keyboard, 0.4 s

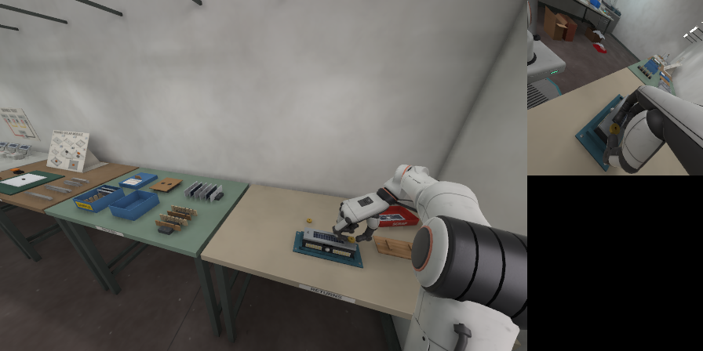R 323 512 477, -5 100 0, -100 -5 2, 15, tips 24 40 155, 24 93 156, 9 61 105, -14 57 94, -31 55 85. Base. Camera 576, 0 45 89, 100 0 0

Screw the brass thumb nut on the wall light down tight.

> a1 f1 x1
